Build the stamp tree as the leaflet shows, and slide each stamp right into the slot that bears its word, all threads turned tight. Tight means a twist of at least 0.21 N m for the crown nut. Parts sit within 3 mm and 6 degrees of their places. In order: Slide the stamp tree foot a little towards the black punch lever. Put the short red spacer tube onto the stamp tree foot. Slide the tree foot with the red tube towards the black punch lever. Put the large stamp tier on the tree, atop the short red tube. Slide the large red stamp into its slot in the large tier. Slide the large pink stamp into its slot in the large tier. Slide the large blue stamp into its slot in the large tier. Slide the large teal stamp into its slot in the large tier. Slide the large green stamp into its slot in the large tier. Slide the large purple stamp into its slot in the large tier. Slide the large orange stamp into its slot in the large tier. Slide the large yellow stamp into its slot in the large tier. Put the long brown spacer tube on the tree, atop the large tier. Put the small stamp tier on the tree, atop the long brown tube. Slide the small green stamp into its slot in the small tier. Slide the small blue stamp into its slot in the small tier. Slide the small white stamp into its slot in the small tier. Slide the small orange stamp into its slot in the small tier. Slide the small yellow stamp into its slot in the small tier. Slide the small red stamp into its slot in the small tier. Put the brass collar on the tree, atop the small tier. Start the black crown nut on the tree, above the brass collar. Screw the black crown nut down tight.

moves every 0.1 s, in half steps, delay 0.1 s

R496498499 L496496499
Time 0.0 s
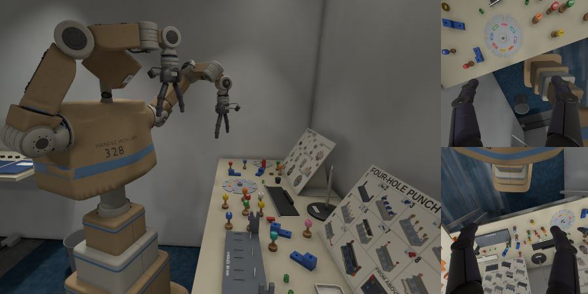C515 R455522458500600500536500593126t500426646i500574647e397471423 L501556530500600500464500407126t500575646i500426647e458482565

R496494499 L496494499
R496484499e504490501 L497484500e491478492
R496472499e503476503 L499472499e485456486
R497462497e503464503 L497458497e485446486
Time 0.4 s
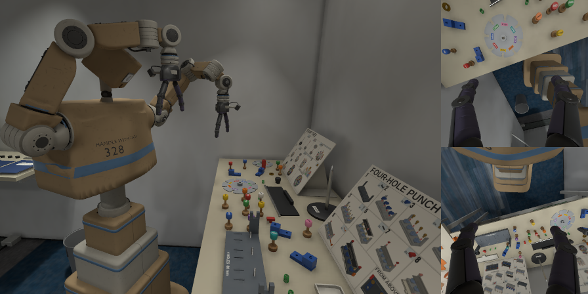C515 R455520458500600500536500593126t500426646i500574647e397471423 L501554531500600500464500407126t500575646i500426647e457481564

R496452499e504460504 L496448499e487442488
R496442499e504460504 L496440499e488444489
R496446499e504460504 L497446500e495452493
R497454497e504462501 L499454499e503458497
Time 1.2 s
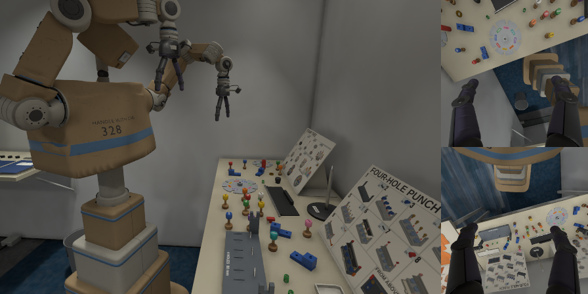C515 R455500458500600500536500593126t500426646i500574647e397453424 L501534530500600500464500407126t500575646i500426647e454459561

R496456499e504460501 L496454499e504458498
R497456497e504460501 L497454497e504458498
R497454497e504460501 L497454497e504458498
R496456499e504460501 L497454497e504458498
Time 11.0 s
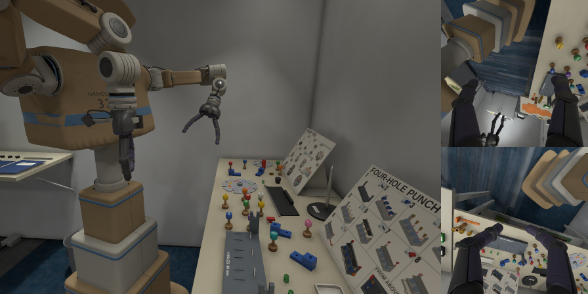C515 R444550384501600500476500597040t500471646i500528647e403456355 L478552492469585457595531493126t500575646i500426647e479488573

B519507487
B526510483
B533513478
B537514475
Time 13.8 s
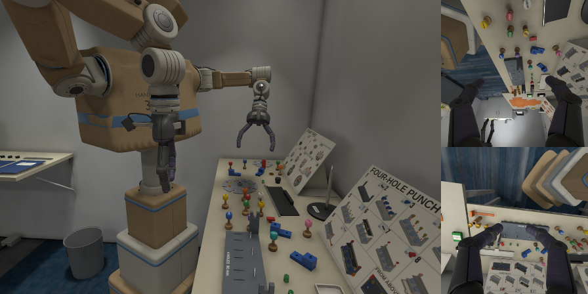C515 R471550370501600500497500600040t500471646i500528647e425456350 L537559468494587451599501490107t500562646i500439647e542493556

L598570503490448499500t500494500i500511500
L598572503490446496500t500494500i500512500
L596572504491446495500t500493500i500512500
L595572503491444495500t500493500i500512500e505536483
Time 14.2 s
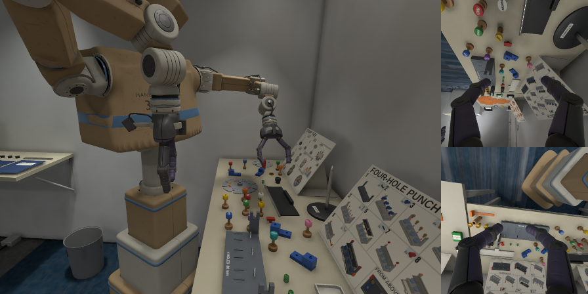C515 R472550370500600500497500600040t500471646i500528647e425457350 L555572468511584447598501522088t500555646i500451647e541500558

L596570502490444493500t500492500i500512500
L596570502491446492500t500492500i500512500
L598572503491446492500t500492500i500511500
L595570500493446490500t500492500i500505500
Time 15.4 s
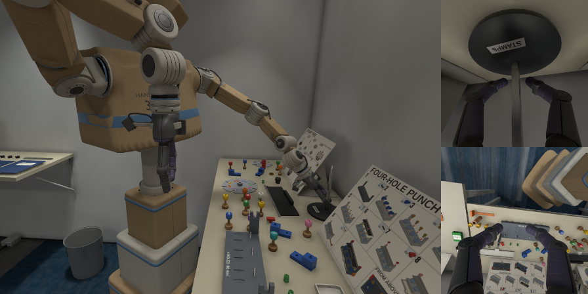C515 R472550369501600500497500600040t500471646i500528647e425456350 L614616468566573480528501596035t500528646i500476646e539532519

hold
hold
L496498502
hold
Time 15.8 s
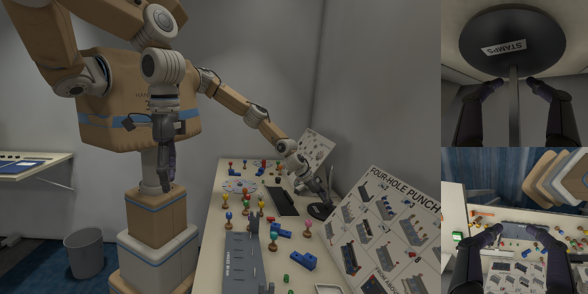C515 R471550370501600500497500600040t500471646i500528647e425456350 L615617468567572482526500597040t500529646i500473647e538532517

hold
hold
Lt500495500i500505500
hold
Lt500495500i500505500
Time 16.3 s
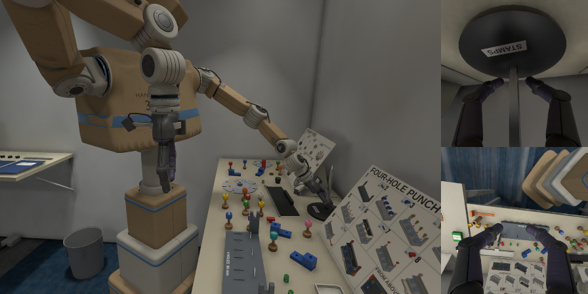C515 R471550369500600500497500600040t500471646i500528647e425456350 L615618468567572482526500597035t500526646i500475647e538533517

Lt500495500i500505500
Lt500496500i500505500
Lt500495500i500505500
Lt500496500i500505500
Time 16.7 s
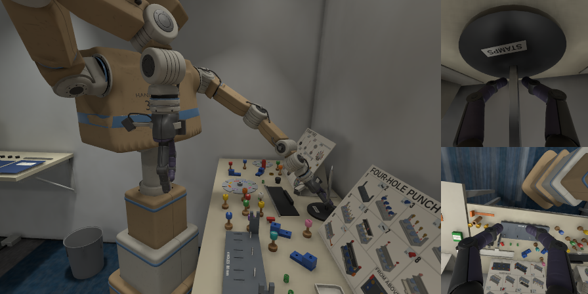C515 R471550369500600500497500600040t500471646i500528647e425456350 L615618468567572482526500597023t500520646i500480647e538533517

Lt500496500i500505500
Lt500496500i500505500
Lt500496500i500505500
Lt500496500i500505500
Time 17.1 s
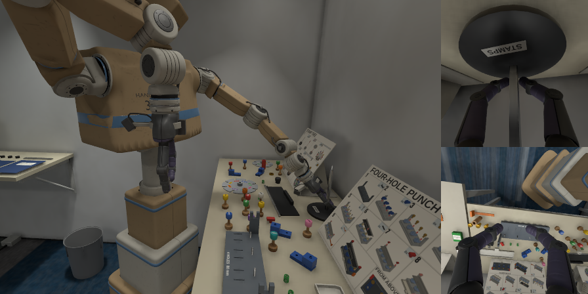C515 R471550369500600500497500600040t500471646i500528647e425456350 L615618468567572482526500597013t500515646i500486647e538533517

Lt500495500i500505500
Lt500495500i500505500
Lt500495500i500505500
Lt500495500i500505500
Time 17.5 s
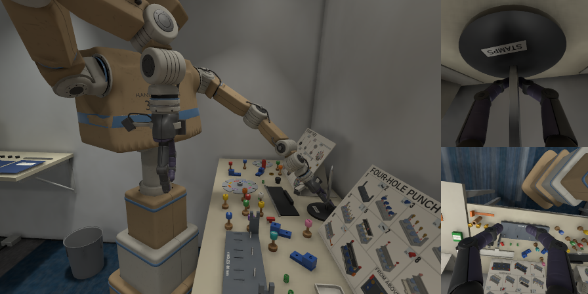C515 R471550369500600500497500600040t500471646i500528647e425456350 L615618468567572482526500597001t500509646i500492647e538533517

Lt500499500i500502499
L494496500t500493497i500511495
L490496499501506499500t500491496i500515493
L486496501t500490496i500515493
L480494504500504500500t500497499i500505498
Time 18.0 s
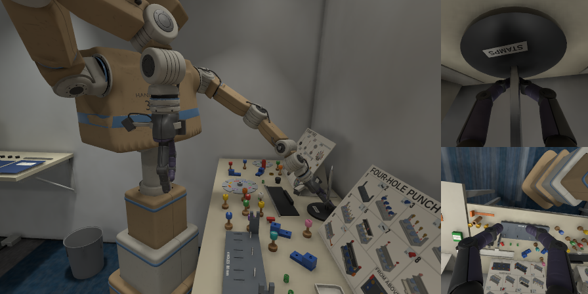C515 R471550369500600500497500600040t500471646i500528647e425456350 L614618468567572481528500596000t500507646i500495646e538533517

L473496508t500498499
L464496510i500504498e505492527
L455498510t500488494i500516492
L451498512t500479488i500529481
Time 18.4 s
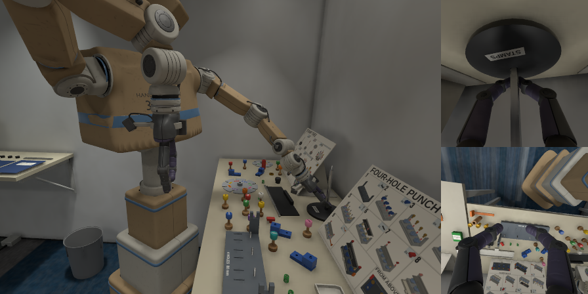C515 R472550369500600500497500600040t500471646i500528647e425456350 L610617469567571480529500596000t500509647i500493647e539531525

L464498510t500476486i500534477
L476498505
L494496500i500529480
L503496497
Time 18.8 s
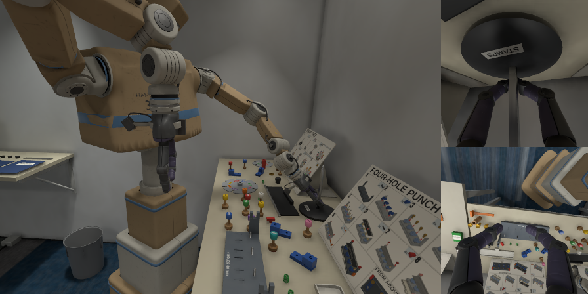C515 R471550370501600500497500600040t500471646i500528647e425456350 L605618471567572480529500596000t500504644i500498645e539531528

L506496497
hold
Li500531479
hold
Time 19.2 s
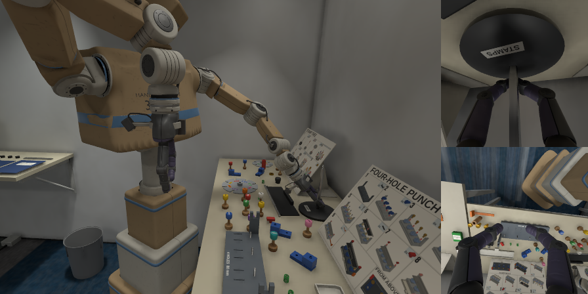C515 R471550370500600500497500600040t500471646i500528647e425456350 L606618471566572480529500596000t500504644i500496646e539531526

hold
Li500533478
hold
L500496500t500483490i500530481
Lt500490494i500521488
Lt500497497i500511494
L497496500t500502499i500503498
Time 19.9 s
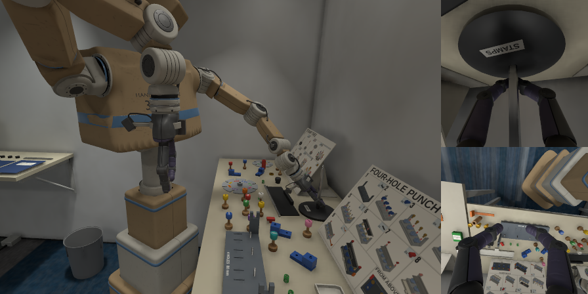C515 R471550370500600500497500600040t500471646i500528647e425456350 L607618470567572480529500596000t500505645i500495647e539531526

Li500502498
hold
Lt500505501i500495500
Lt500516501i500483501
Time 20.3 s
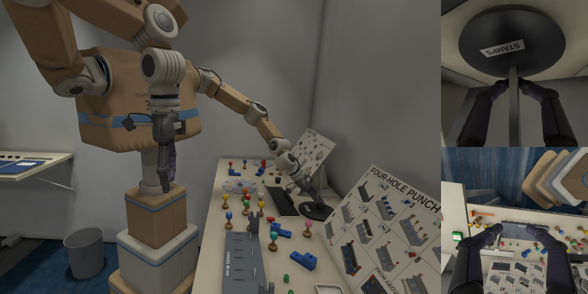C515 R471550370500600500497500600040t500471646i500528647e425456350 L606618470567572480529500596000t500508644i500494646e539531526

Lt500522501i500476501
hold
hold
Li500496500
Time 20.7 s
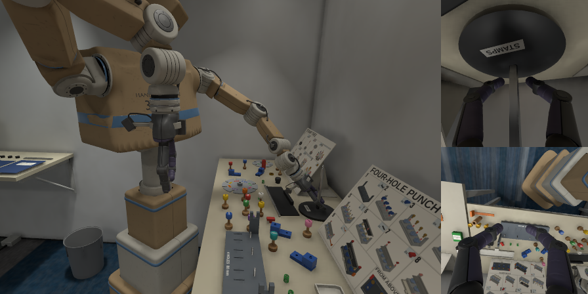C515 R471550370500600500497500600040t500471646i500528647e425456350 L606618470567572480529500596041t500529645i500472647e539531526

Lt500500501
Li500501500
Lt500499501
Lt500499500
hold
Lt500499500
L497492500t500499500
L497470500
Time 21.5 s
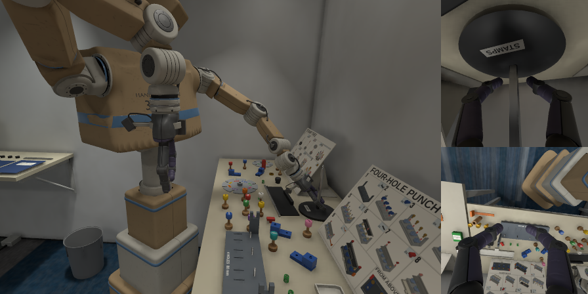C515 R471550370500600500497500600040t500471646i500528647e425456350 L606618470567572480529500596042t500529646i500471647e539531526

L499442501
L497410503
L497386500
L497370500e521438533
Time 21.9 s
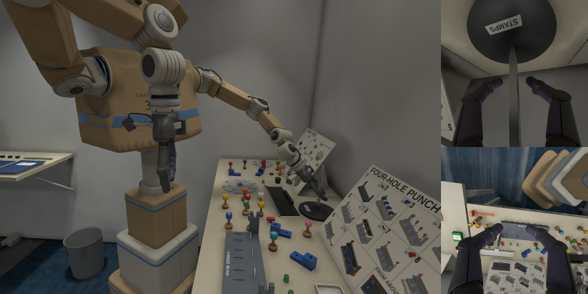C515 R471550370500600500497500600040t500471646i500528647e425456350 L606604470567572480529500596041t500529646i500471647e542526532

L499368501e519436523
L496366513502504504500
L491374530503510511500
L483410566509522522500
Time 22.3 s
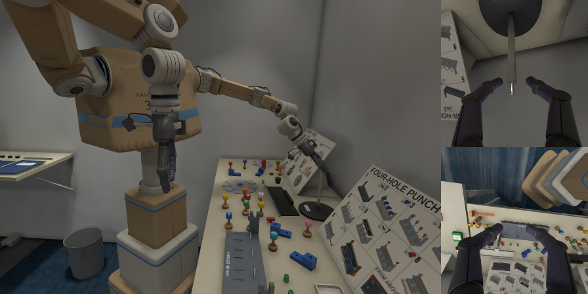C515 R471550369500600500497500600040t500471646i500528647e425456350 L606577472565573478532500595041t500529646i500471647e545513540

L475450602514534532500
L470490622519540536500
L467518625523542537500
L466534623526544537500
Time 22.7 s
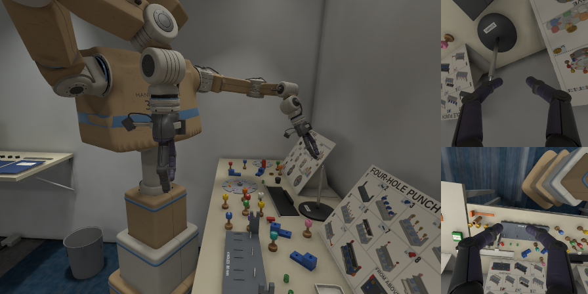C515 R471550370501600500497500600040t500471646i500528647e425456350 L599571496539589474557499582041t500529646i500471647e541501557

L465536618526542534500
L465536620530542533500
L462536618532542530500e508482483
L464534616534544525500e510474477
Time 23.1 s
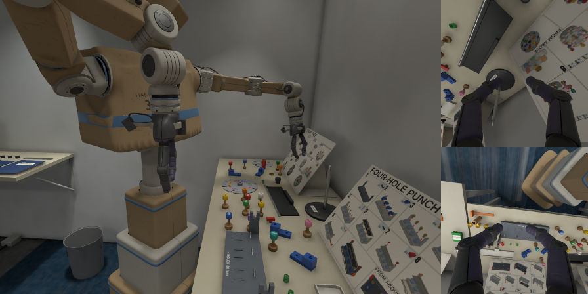C515 R472550370500600500497500600040t500471646i500528647e425456350 L593578518514598484577500564041t500529646i500471647e540500560

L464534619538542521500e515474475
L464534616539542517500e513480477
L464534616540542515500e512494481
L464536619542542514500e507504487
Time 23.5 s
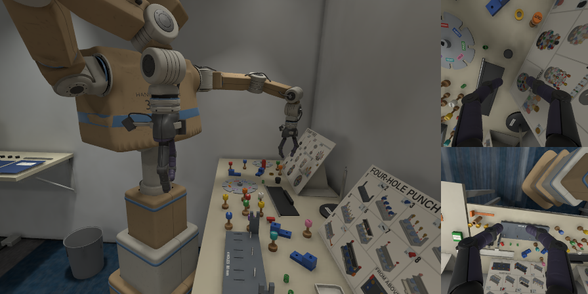C515 R472550370500600500497500600040t500471646i500528647e425456350 L585586544497600508593500536041t500529646i500471647e542495557

L464538616543540510500e499520501
L461536616543542507500
L458538619544544502500
L460538615542542498500
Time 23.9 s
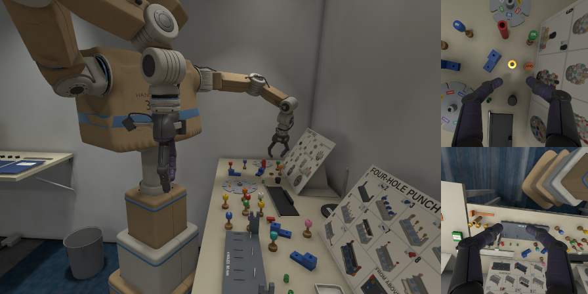C515 R472550370500600500497500600040t500471646i500528647e425456350 L578595570497593538600500506041t500529646i500471647e541498558

L459538612541540497500e472534539
L461540608538540494500e466540542
L466538596535536491500e468534538
L477528563524524492500
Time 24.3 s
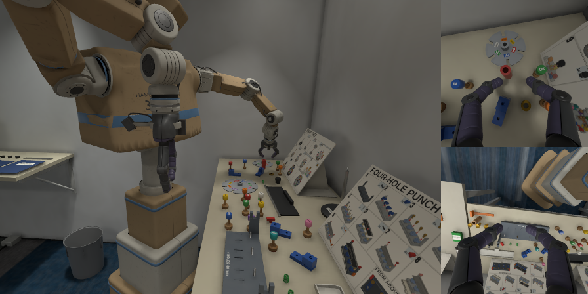C515 R471550370500600500497500600040t500471646i500528647e425457350 L570604596516576562597501475041t500529646i500471647e533505569

L486520536513512495500
L493510513504506496500
L496502504
hold
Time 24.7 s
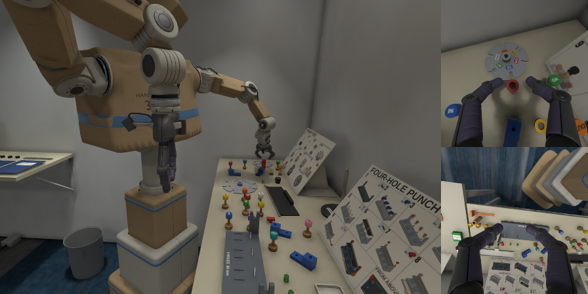C515 R472550370500600500497500600040t500471646i500528647e425457350 L569607601522572566595500469041t500529646i500471647e533508569

L497498500500500500500
hold
L497496500
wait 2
L493508496
